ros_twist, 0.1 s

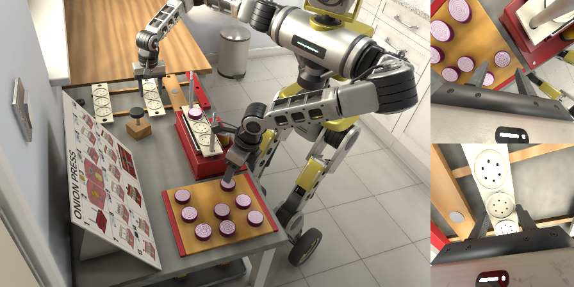R 367 -457 26, 0 0 -100, 91 -42 0, 58. L 456 66 83, 5 -18 -98, -96 -27 0, 58. Base. Camera 990 494 801, -54 -51 -67, -73 68 6

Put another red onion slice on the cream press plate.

right_twist: {linear: {x: 0.000, y: 0.000, z: 0.000}, angular: {x: 0.00, y: 0.00, z: 0.00}}
right_gripper: {position: 0.052}
left_twist: {linear: {x: 0.006, y: -0.020, z: -0.113}, angular: {x: 0.00, y: 0.00, z: 0.00}}
left_gripper: {position: 0.058}
cmd_vel: {linear: {x: 0.000, y: 0.000}, angular: {z: 0.00}}
